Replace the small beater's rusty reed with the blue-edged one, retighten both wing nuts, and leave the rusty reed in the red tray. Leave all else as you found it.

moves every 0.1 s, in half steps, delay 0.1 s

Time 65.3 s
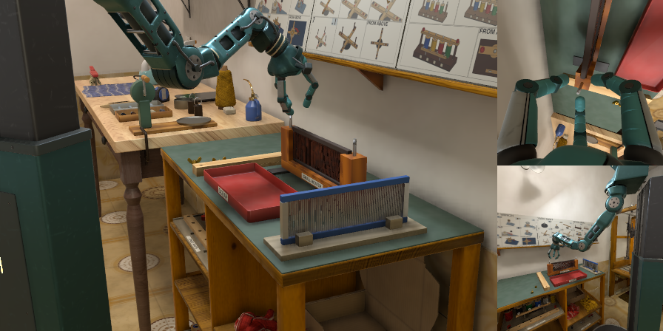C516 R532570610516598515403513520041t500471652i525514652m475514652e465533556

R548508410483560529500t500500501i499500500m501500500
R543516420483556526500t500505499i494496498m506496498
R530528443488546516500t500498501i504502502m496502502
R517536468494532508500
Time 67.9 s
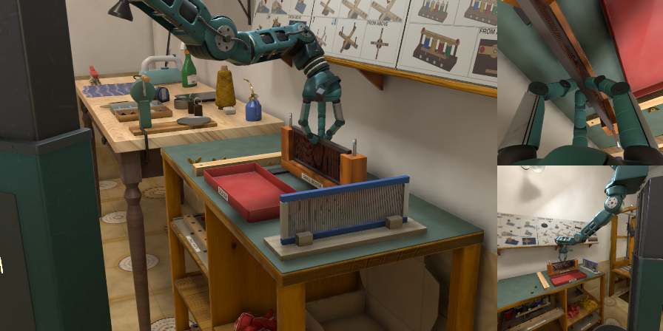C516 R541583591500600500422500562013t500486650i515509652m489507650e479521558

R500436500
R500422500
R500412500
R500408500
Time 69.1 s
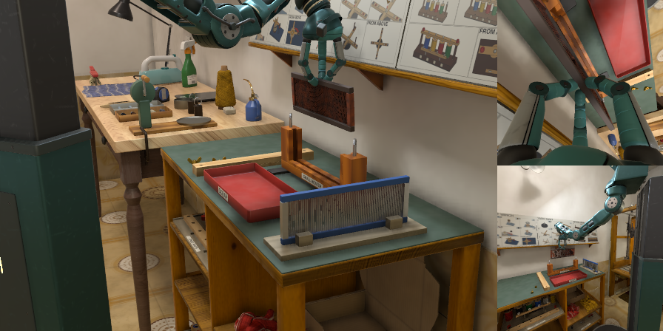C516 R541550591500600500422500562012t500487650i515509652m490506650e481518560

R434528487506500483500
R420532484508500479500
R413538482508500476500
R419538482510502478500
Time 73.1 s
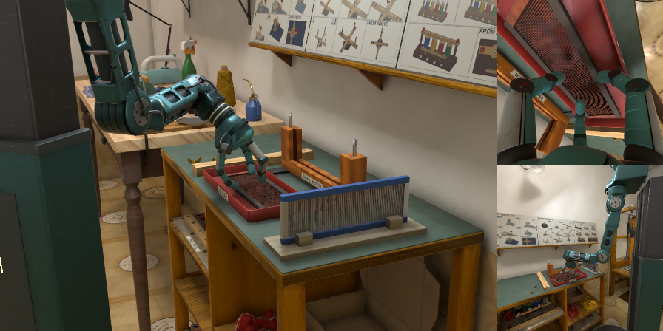C516 R496607581529595511425516565059t500463653i533519652m467519652e436552527

R483502494
hold
Ri502501501
hold
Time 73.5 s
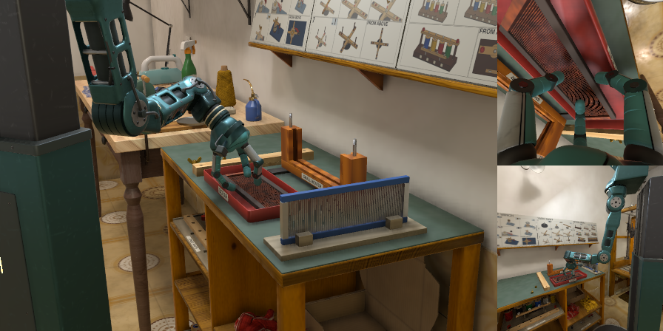C516 R494607580529595511425516565057t500463653i531518652m467519652e435553526

Ri503502501
R500490500
R500470500
R504448496501502501500t500506500i496498500m504498500
R510436491500506503500
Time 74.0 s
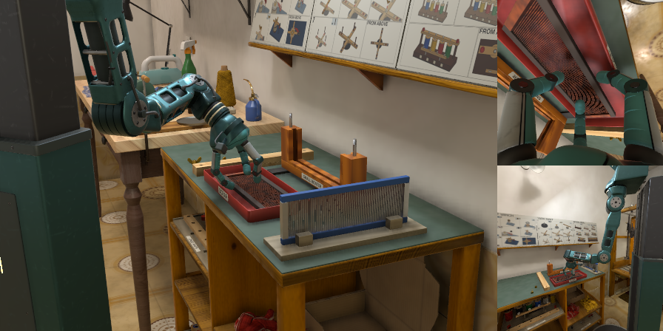C516 R494603580529595511425515565059t500463653i533519653m467519652e435553526

R531444472501512501500m504498500
R560462448506516497500t500505500i495497500m504498500
R580476430509518495500i496497500m504498500
R586482422509518492500m504498500
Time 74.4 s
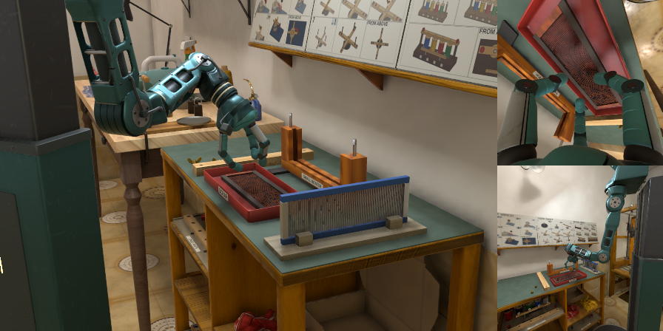C516 R503592572530595511432513572046t500470653i527516653m472516652e437553524

R586484419507518493500t500504499i496497499m505497499
R582484417506520497500t500501500i499499500m502499500
R578482416503520503500
R573482411501520510500t500498500
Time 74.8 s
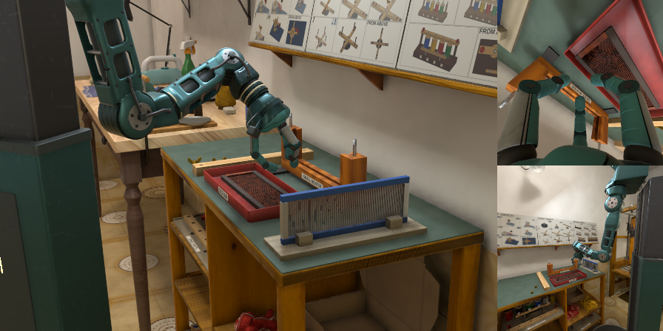C516 R521589554533594512443510581038t500473652i524514652m476514652e442552522

R569482407498522518500t500499500
R564482401495522524500
R558482401492522529500
R553482403491522532500
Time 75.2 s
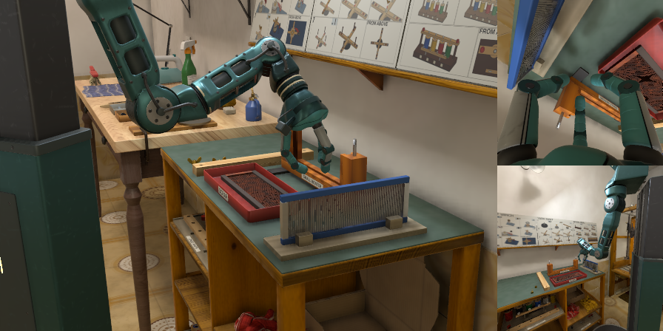C516 R535585533520598506455504589040t500472652i524514652m476514652e459548523

R543484417494518529500
R531488436496514522500
R519492461497508514500
R508496485497504506500
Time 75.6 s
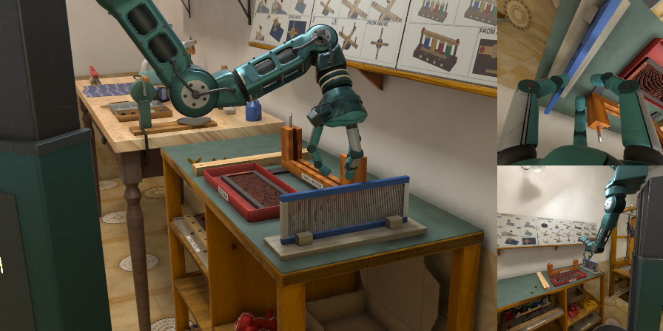C516 R543582516500600501466499594040t500472652i524514652m476514652e474541521

hold
hold
hold
R500500500
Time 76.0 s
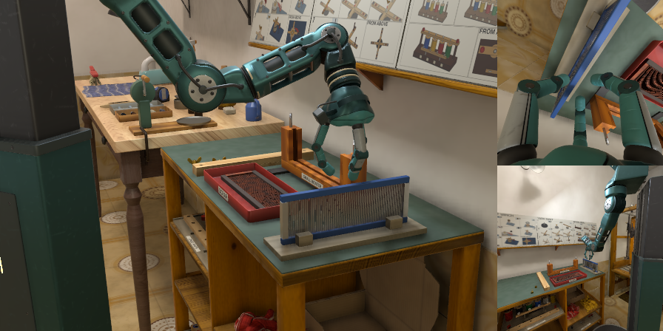C516 R543582516499600500467500594040t500472652i524514652m476514652e475540521

R500502500
R500516497
R500532494t500503500i498499500m502499500
R500538494t500508500i493496500m507496500
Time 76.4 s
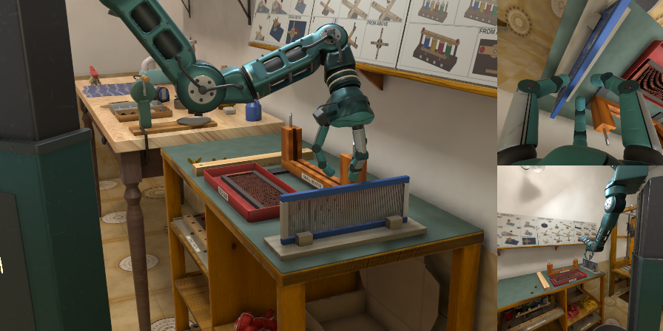C516 R543585515499600500467500594039t500472652i524514652m476514652e474541521

R501534499t500512500i490494500m510494500
R500522500t500502499i498499499m502499499
R499508501t500505498i493496497m507496497
Rt500503500i497498500m503498500
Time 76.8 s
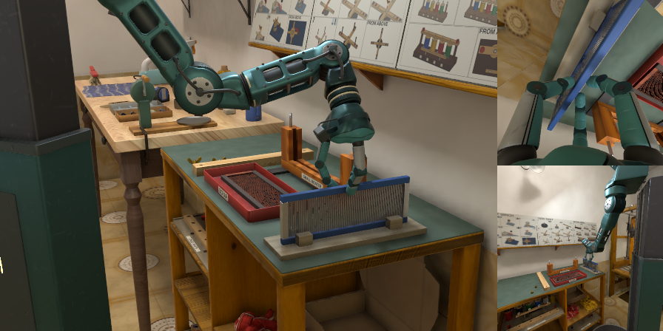C516 R543590515499600500467500594024t500480652i517510652m482510652e473541520

Rt500503500i497498500m503498500
Rt500505499i494497498m506497498
Rt500508496i489494494m511494494
Rt500509495i489493493m511494493
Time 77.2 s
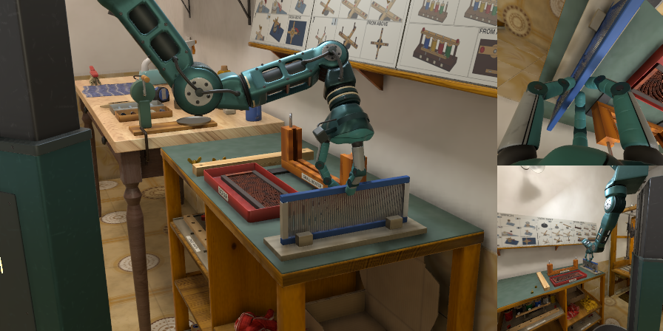C516 R543590515500600500467500594016t500483652i514508651m486508651e473541520

Rt500511495i490494495m510494495
Rt500512495i493496497m507496497
hold
Rt500511495i494496497m505496497
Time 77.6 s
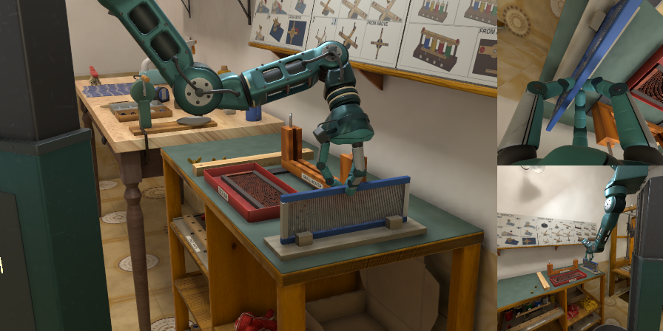C516 R543590515500600500467500594011t500482652i510506650m489506650e473541520

hold
R500496500i494495497m505495497
R500482500t500512495i495495497m505495497
R500464500i495495496m505495497
R500452500t500512494i495494496m505495497
R501446501500498500500i495494496m505494497
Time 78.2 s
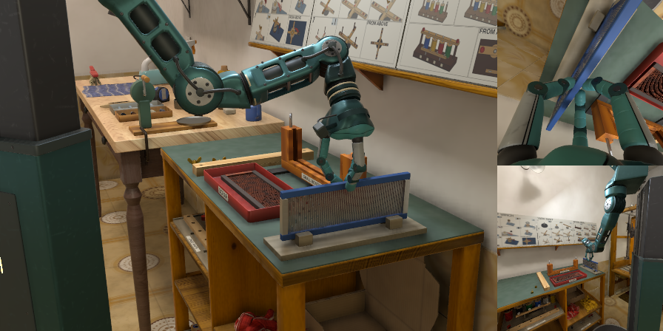C516 R543586515500600500467500594011t500482652i510506650m489506650e474541520

R501436507500494500500i495494497m504494497
R499426514499488499500i496494497m504494497
R498412518499484499500i496494497m504493497
R497398524499480499500i496493496m504493496
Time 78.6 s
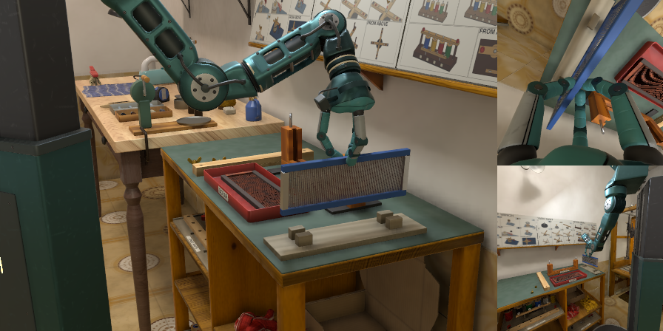C516 R543571517500600500461500592011t500482652i510506650m489506650e477539522

R500398535499468499500i496493497m504493497
R501408545499456499500t500511495i492495495m508495495
R500430554500448497500
R500454559500442497500
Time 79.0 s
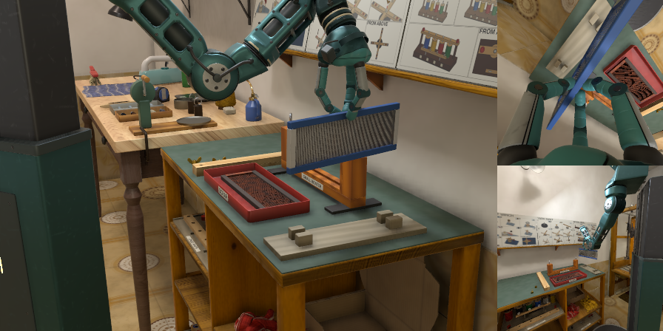C516 R543551525502600499438502579011t500482652i510506650m490506650e481535527

R500474559500438497500
R503484557499438496500
R503492557499440496500
R502498558500444497500
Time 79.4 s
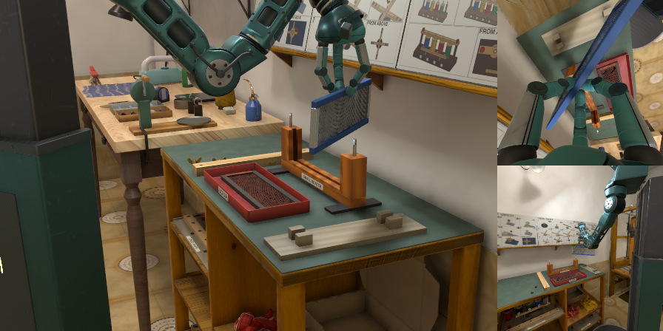C516 R544546538505600500410504543011t500482652i510506650m490506650e480535531

R500500568500442497500
R498498578499440496500
R494498592499442496500
R490498601500448497500
